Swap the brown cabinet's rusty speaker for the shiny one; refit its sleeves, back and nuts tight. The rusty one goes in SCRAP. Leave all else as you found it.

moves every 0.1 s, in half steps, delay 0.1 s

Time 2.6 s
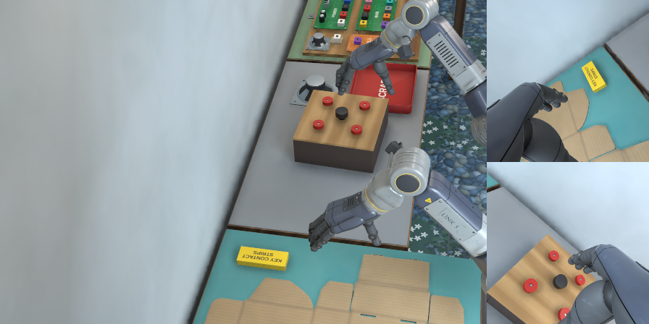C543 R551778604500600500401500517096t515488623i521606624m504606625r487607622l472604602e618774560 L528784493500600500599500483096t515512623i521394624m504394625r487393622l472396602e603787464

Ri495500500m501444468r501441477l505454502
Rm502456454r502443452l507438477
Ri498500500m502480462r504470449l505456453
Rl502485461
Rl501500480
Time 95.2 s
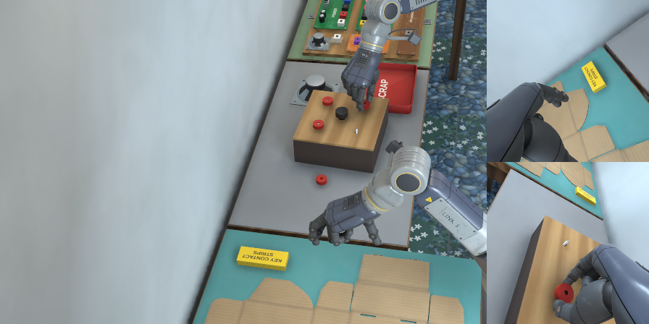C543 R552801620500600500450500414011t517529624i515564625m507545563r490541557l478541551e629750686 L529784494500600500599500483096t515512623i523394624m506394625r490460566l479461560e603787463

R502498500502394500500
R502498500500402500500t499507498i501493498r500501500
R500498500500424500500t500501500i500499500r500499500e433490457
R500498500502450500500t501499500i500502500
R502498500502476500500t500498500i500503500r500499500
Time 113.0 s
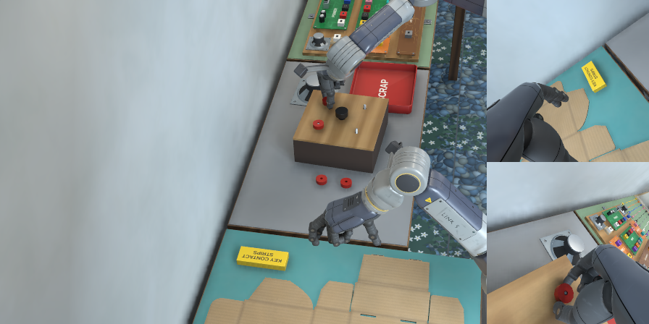C543 R529801627500600500480500598013t515527624i515567626m506544574r490540566l478539559e591738654 L528784494500600500599500483096t515512623i523394624m506394625r490460566l479461560e603787464

Rt500504499i501494498
Rt501511497i502487496m500500497r500500498l501500498
R502498500500496500500t501518494i503480493r500500497
R502498500500484500500m500500497r500500497l501501497
R502498500500466500500t501518494i503479493m500500497r500500497
R502496502500434500500m500500497r500500497l500500498e533484546
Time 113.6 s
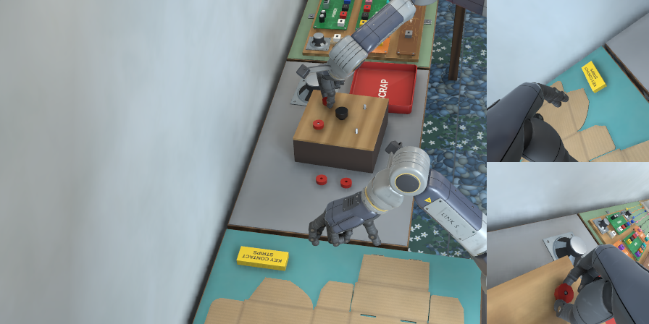C543 R529801627500600500471500596010t515529624i515565625m506544571r490540563l479540556e592737655 L528784494500600500599500483096t515512623i523394624m506394625r490460566l479461560e603787464

R502498502500406500500m500500497r500500497l500500498
R502498502500394502500t502519494m500500497r500500497l500500498e567486575
R502498502498394500500
R502498500500402500500i503481494m500500497r500501497l500501498e567502559
R502498500500410500500e554492541
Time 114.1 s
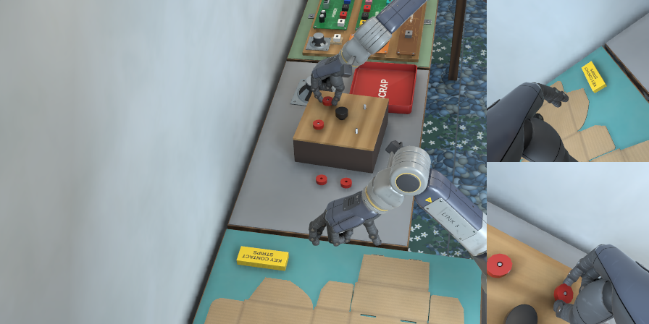C543 R529801627500600500407500536010t516529624i515564625m506544566r490540559l479540553e607734672 L528784494500600500599500483096t515512623i523394624m506394625r490460566l479461560e603787464

R502498500498418500500
R502498502498426500500t501518494m500501498r499501499l500501499e534514524
R502498502498432502500
R502498502500432502500t501516495i503483494r500502499l500501499
R500498502500430500500
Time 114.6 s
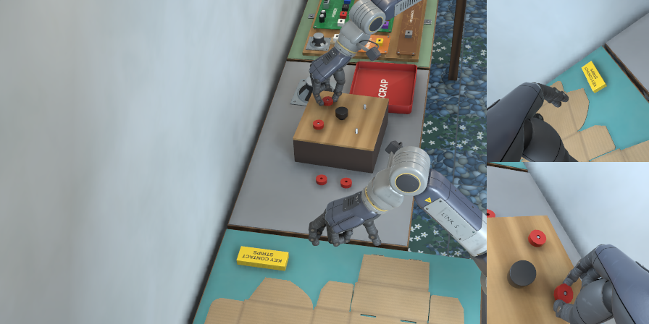C543 R530801627500600500407500464011t516529624i515564625m506545563r490541557l478542551e618736681 L528784494500600500599500483096t515512623i523394624m506394625r490460566l479461560e603787464

R500498500500430500500t500516496e489570491
R502498500500426500500t499518495i503483494
R502498502500418500500t500519494i503482494
R502498502502408500500
R502500500502400500500t499518494
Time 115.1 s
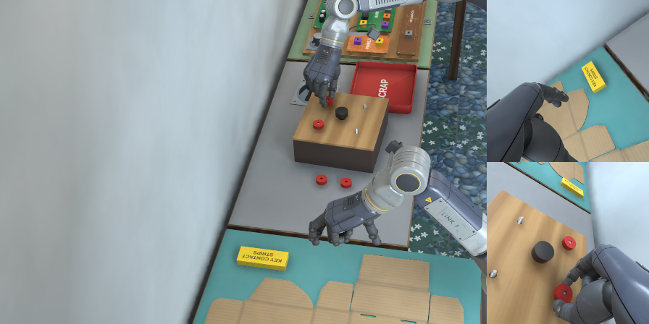C543 R530801627500600500454500411011t517529624i516564625m506545563r490543556l478542551e614752677 L528784494500600500599500483096t515512623i523394624m506394625r490460566l479461560e603787464

R502500500502396500500t499517495e409484416
R502498500500412500500
R502498500500436500500t499513496i502486495
R502498500502476500500t500505499i501495499
R502498500502518500500t500499500i500501500
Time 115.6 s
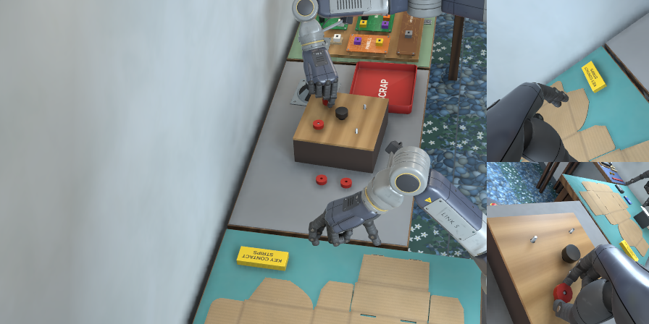C543 R529801627499600499527499404011t517528624i516564625m506545563r490543556l478542551e595750659 L528784494500600500599500483096t515512623i523394624m506394625r490460566l479461560e603787464

R502500502502560500500t500498500i500502500e547512558
R502500502502588500500t500497500i500503500
R504498501500600498500t500497500i500504500e579510574
R504498501500604500500t499496500i499505500m500499505r500498503l500500502e573492562
R504498499500594500500i499503500m500498507r500498506l501498505e561470548
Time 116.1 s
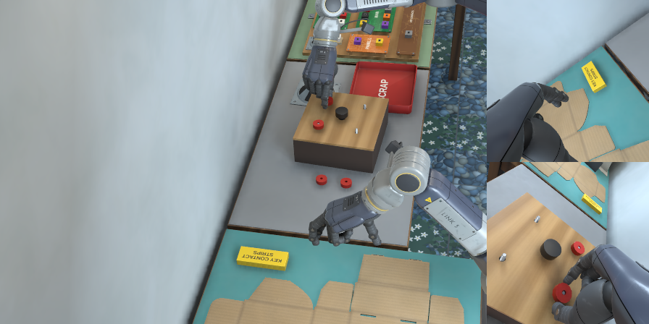C543 R529801628500600500459500409017t517524624i516569626m506545563r490543556l478542551e608753673 L528784494500600500599500483096t515512623i523394624m506394625r490460566l479461560e603787464

R504498497498582500500m500498507r500498506l501497504
R502500500498576500500m500500506r500500502l500498504e525444519
R502500500500572502500t499500500m500501504r500500502l500500503
R502498500500570500500m500500502r500500502e498462498
R502498498498568500500m500500502l500500502
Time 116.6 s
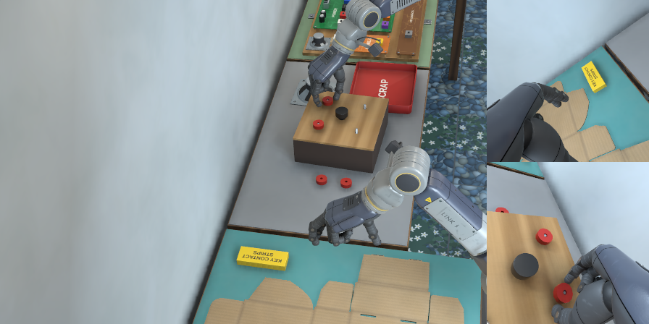C543 R530801628500600501407500462020t515522624i515571626m507543573r490540563l478540557e618740681 L528784494500600500599500483096t515512623i523394624m506394625r490460566l479461560e603787464

R502500500500572500500r500500502
R500498500500578500500r500500502
R500498500498582500500l501500501
R500498500500592500500
R500498500500602500500e426502436
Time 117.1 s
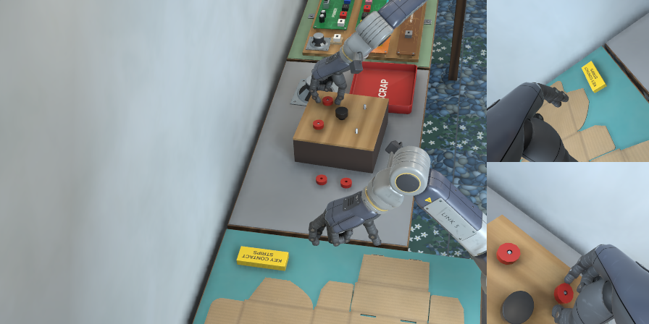C543 R530801627500600500406500534020t515522624i515571626m507543574r490540565l479539559e611735676 L528784494500600500599500483096t515512623i523394624m506394625r490460566l479461560e603787464

R500498500500608500500e425500424
R502498500500608500500t500503500i500496500
R504498499500588498500t500505500i500494500
R504500499500562498500i500494500
R504502501500522498500t500504500i500495500e487500480
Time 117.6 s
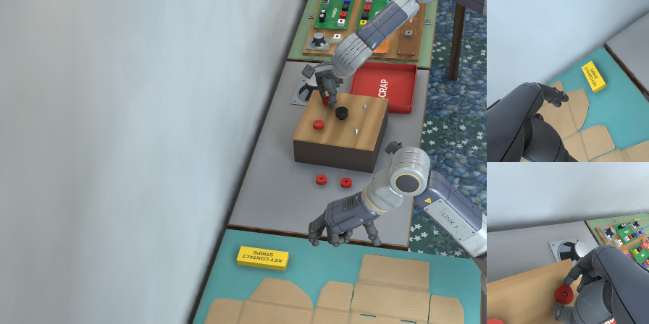C543 R529800627499600500470500595014t515526624i515567626m507543574r490540566l479539560e594737658 L528784493500600500599500483096t515512623i523394624m506394625r490460566l479461560e603787464

R504500499500480500500t500504500i500498500
R504500501500438500500t500503499i501494498
R502500502500408500500t500510497i502486496m500500498r500500498l500500498e552488567
R502500502500396500500t501517494i503480493m500500497r500500497
R504500501500394500500t501519494i503480493m500500497l501500497e573496573
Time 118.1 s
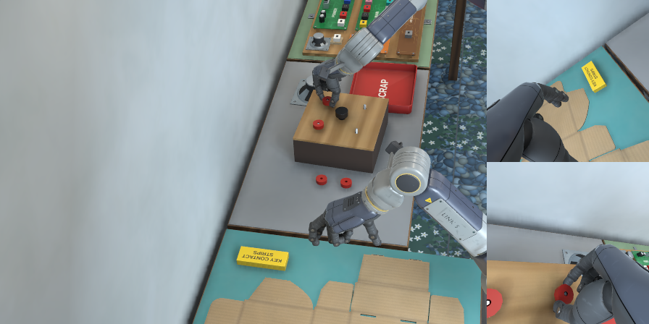C543 R529801627500600500430500572011t516528624i515564625m507543573r490540564l479539559e598736664 L528784494500600500599500483096t515512623i523394624m506394625r490460566l479461560e603787464

R504498499500400500500m500500497r500500497
R502498500500410500500m500500497r500500497l501500498e557494545
R502500502498418500500m500500497l500500498e545492530
R502498502498426500500m500500497r500500497l500500498
R502498502498430500500
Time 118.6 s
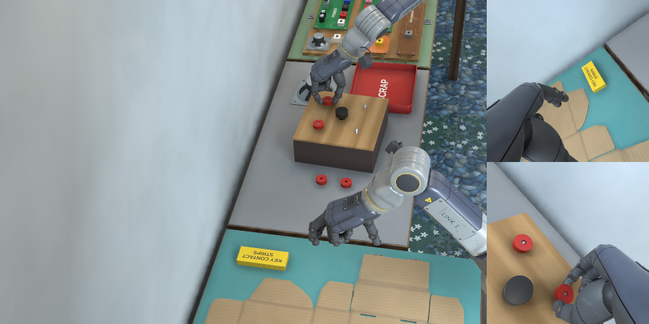C543 R530801627500600500400500492010t516529624i515564625m507543568r491540560l479540555e615734678 L528784494500600500599500483096t515512623i523394624m506394625r490460566l479461560e603787464

R502498502498432500500m500500497r499501497l500500498
R502498502498432502500
R500498502500430502500m500500497l500501498
R500498502500428500500e477562481
R500500502500420500500t499519494m500501498r500501499l500501499
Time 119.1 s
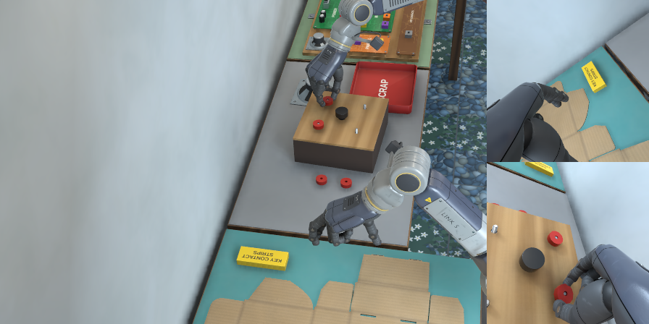C543 R530801627500600500426500432010t517528624i515564625m507543564r490541557l479540552e618747681 L528784494500600500599500483096t515512623i523394624m506394625r490460566l479461560e603787464

R500500502500410500500
R500500502502402500500
R500500502502396502500m500501500r500502499l500501499e412484421
R500498502500408502500
R500498502502430500500
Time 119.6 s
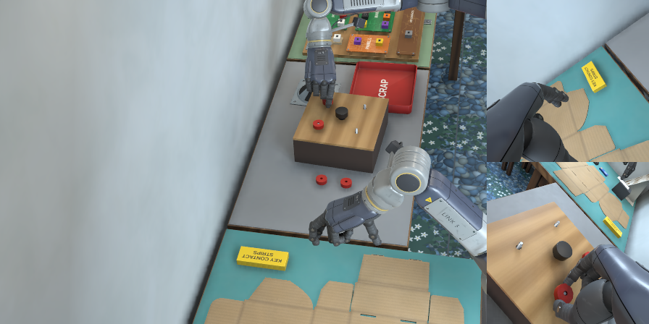C543 R530801627499600499506499400011t517529624i515564625m507545563r490543556l478542551e602753667 L528784494500600500599500483096t515512623i523394624m506394625r490460566l479461560e603787464

R500498500502458500500
hold
hold
R502498502500500500500
hold
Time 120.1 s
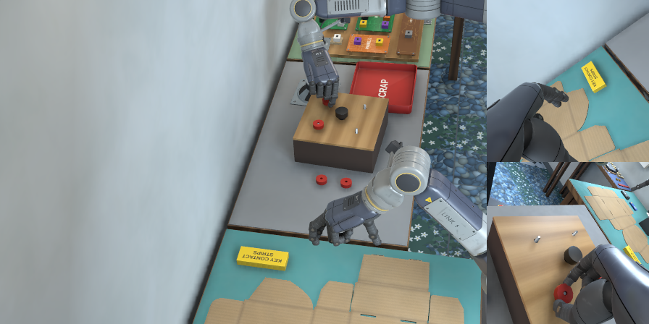C543 R530801627499600499532499405011t517529624i515564625m507545563r490543556l478542551e593750657 L528784494500600500599500483096t515512623i523394624m506394625r490460566l479461560e603787464

R502500500
hold
hold
R502498500500500500500
hold
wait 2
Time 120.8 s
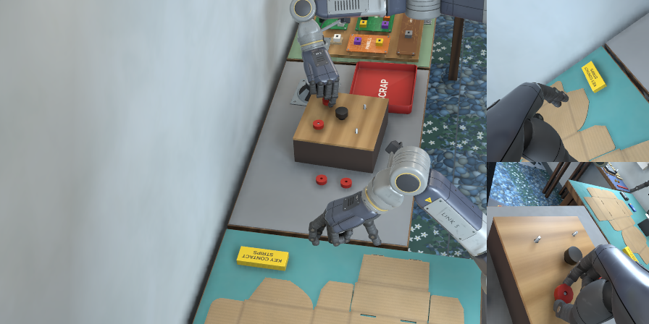C543 R530801627500600498532498405011t516529624i515564625m507545563r490543556l478542551e593750657 L528784494500600500599500483096t515512623i523394624m506394625r490460566l479461560e603787464

R500498500504516499500t499511497i502488497
R498500500506536499500t500502500i500498500
R498500500502564500500t500499500i500501500
R498500502500592500500t500498500i500502500e574516579
R502498502500600500500t500497500i500503500
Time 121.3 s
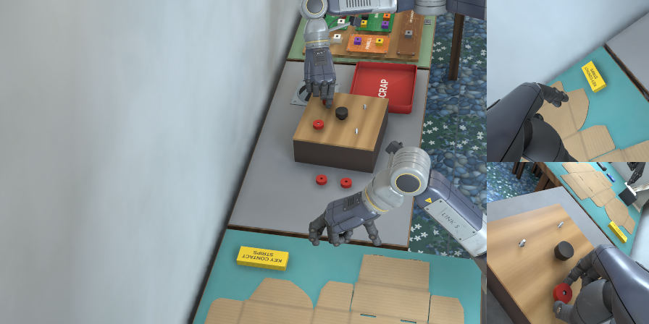C543 R529801627500600500495500400014t516527624i515566626m507545563r490543556l478542551e599753664 L528784494500600500599500483096t515512623i523394624m506394625r490460566l479461560e603787464

R504498501500600502500t501496500i500503500
R504498499500592502500i500503500
R504498497498582500500t500498500m500499504r500499502l500499501e541472531
R502498498498578500500t499499500i500502500m500498507r500498506l501498505
R502498500498576500500m499498507r500499504l500499504
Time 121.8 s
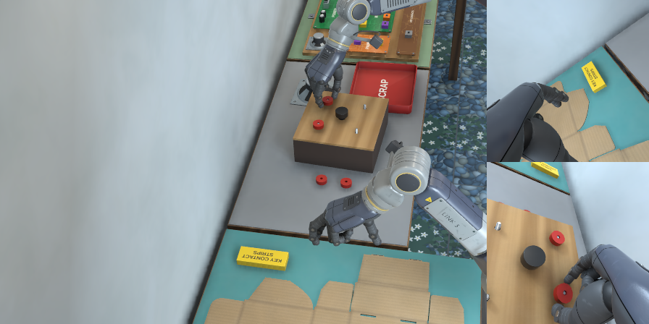C543 R530801627500600501420501440019t516523624i515570626m507544565r490542557l478541551e617751680 L528784494500600500599500483096t515512623i523394624m506394625r490460566l479461560e603787464

R502498500498574500500m499500506r500497504l501498504e496468501 Le498500500
R502500500500574500500m500501504r500498504l501498503
R502500500500578500500m500500502l501499503
R500498500500582500500m500500502r500500502
R500498500500588502500r500500502l500500501e444486459
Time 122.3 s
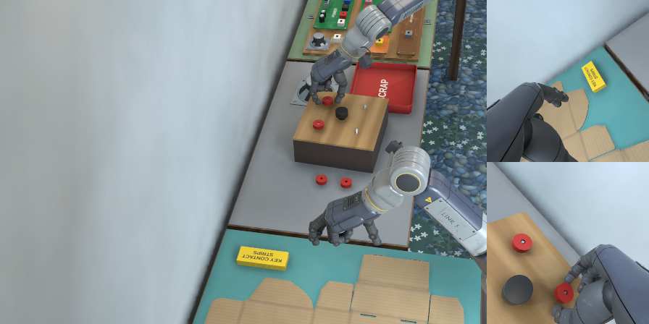C543 R530801627500600500400500508020t515522624i515572626m506543573r490539564l479539558e616742679 L528784494500600500599500483096t515512623i523394624m506394625r490460566l479461560e603787464

R500498500500598500500l500500501
R500498500500606500500r500501501l500500501e424500430
R502498500500608500500r500501501
R502500500500600500500t500504500i500494500e437512424
R504502499500580498500
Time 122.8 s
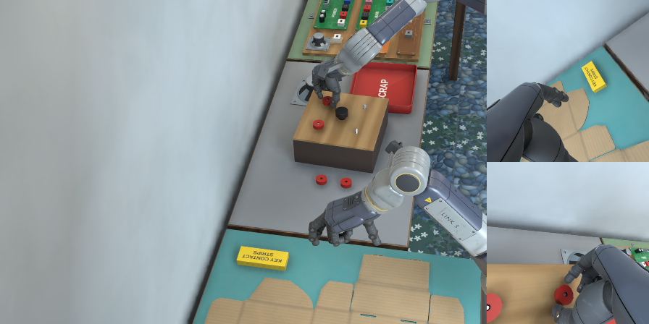C543 R529801627499600500449500586020t515523624i515571626m506543574r490540566l479539559e598741664 L528784494500600500599500483096t515512623i523394624m506394625r490460566l479461560e603787464

R504500499500548498500t500504500i500494499
R504498501500506498500t499503500i500496499
R504500501500464500500t500503501i500499500
R502500502500424500500t500501500e540484555
R502498502500400500500t500504499i501494499r500500499
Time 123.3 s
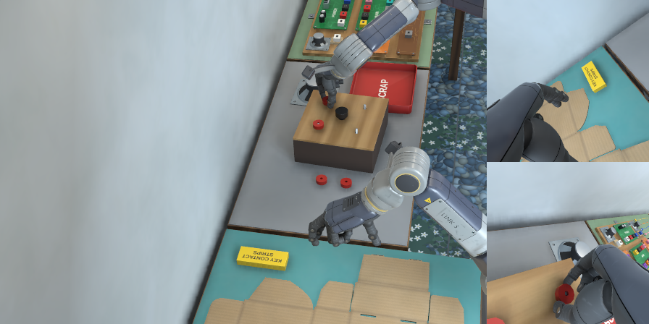C543 R529801627500600500456500590013t516527625i515567626m506543574r490540566l479539559e594743658 L528784494500600500599500483096t515512623i523394624m506394625r490460566l479461560e603787464

R505498503500392500500t500509497i502489497m500500497r500500497l501501498e571492577
R505500503500394500500t500514496i502486496
R502498502500402500500m500500497r500500497l501500497e566504553 Le498500500
R502498502498410500500t499513496i501486496m500500497r500500497l500500498e554492539 Le498502500
R502500502498418500500m500500497l500500498
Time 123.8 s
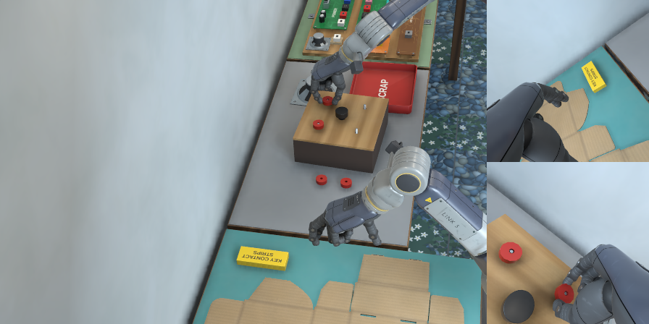C543 R530801627501600501401501515010t517529624i516565625m506543571r490540562l479539556e611741676 L528784494500600500599500483096t515512623i523394624m506394625r490460566l479461560e603787464

R500498502498424502500m500500497r500500497l500500498
R501498504498428502500m500500497l500501498e518528512 Le500500500
R501498504500428502500m500500497r500500497l500501498
R500498502500428500500
R498498502498428500500m500501497r499501498l500501498
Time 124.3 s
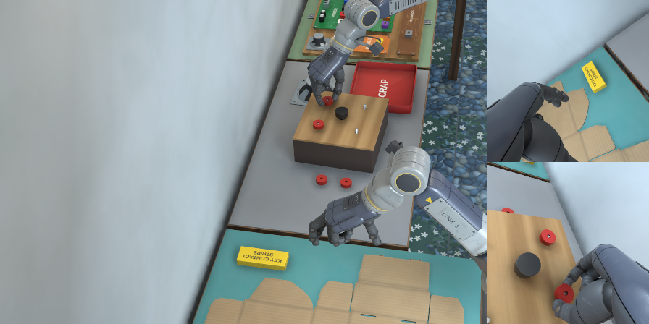C543 R530801627500600501416500446010t518529624i515564625m507544566r491540558l479540553e618745681 L528784494500600500599500483096t515512623i523394624m506394625r490460566l479461560e603787464

R498498502498418500500e461562465
R500498502500404500500
R500500502500396500500t496514496i502487496m500501499r500501499l500501499
R500500502500392500500t497512497i502488496
R500498502500408500500t499505499i501495499
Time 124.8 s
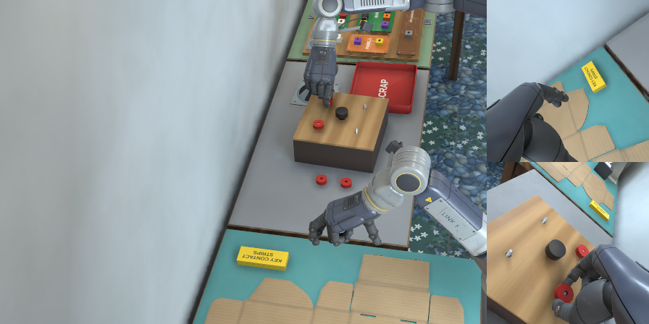C543 R530801627500600500487500401011t518529624i515564625m507545563r490542556l478542551e606756671 L528784494500600500599500483096t515512623i523394624m506394625r490460566l479461560e603787464

R498498500500432500500t500499500i500499500m500499501r500499501l500499501
R500498500500470500500t500498500i500501500
R502498500500510498500t499496500i500502500e503498504
R502500502500552498500t499496500i500504500
R504500501500588500500e572522579
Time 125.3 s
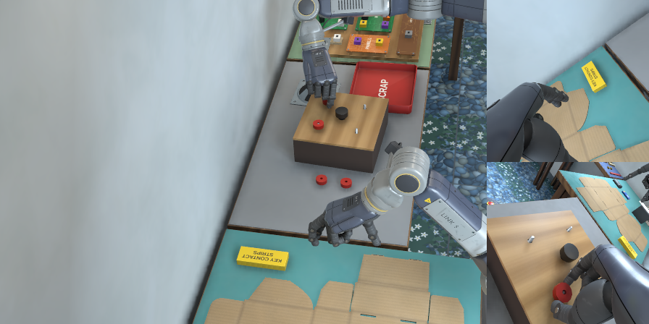C543 R529801627500600500517500401015t519525624i515567625m507544563r490541557l478541552e595752659 L528784494500600500599500483096t515512623i523394624m506394625r490460566l479461560e603787464

R504498501500604500500t498498500i500503500m500499504r500500503l501500502
R504498501498604500500i500502500m500500506r500500504l500500503
R502498500498596502500t498499500m500500506r500499503l500500503e563498548
R502498498498586502500t498499500m500500506r500498503l501498505
R502498498500580500500m500500502r500499503l501498503
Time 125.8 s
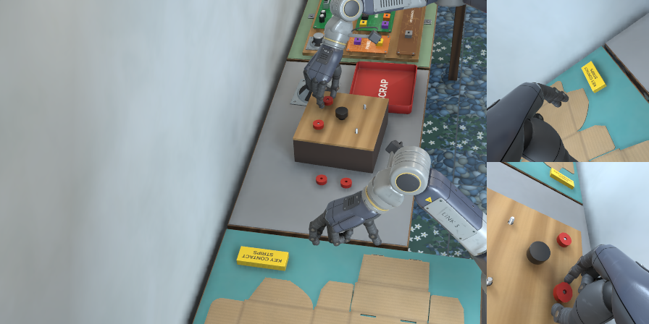C543 R529801628500600501431500428020t516523624i515571625m507544570r490540561l478541555e615756678 L528784494500600500599500483096t515512623i523394624m506394625r490460566l479461560e603787464

R502498498500578500500m500500502l501499503
R502498500498578500500m500500502r500500502
R504500499498578500500r500501502
R502498500500580500500
R500498500500586500500r500501501
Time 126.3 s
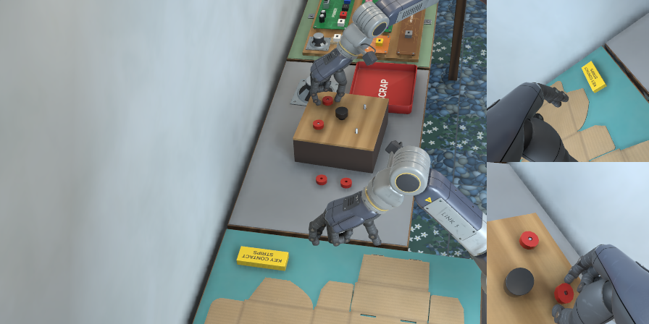C543 R530801627500600500400500494020t515522624i515571625m507543574r490539565l479539559e618748680 L528784494500600500599500483096t515512623i523394624m506394625r490460566l479461560e603787464

R500498500500592500500
R500500500500602500500e429496443
R500498500500608500500
R502498500500610500500e426506419
R504500499500598500500t500504500i500495500
